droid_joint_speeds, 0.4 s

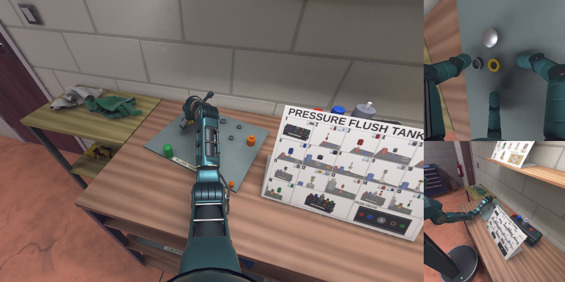R joints -2 49 69 27 -48 155, 781 88 46, 52 22 -83, -77 -32 -56, 74, tips 0 -46 152, 39 22 153, -39 23 152. Torso joints 501. Base. Camera 112 0 569, 71 0 -70, 0 -100 0

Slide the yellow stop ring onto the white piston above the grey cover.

[-0.01, 0.02, -0.04, -0.01, 0.02, -0.02, 0.68, 0.000, 0.027, 0.000, -0.026, -0.016, 0.000, 0.023, -0.015, 0.000, 0.000, 0.000, 0.000, 0.000]
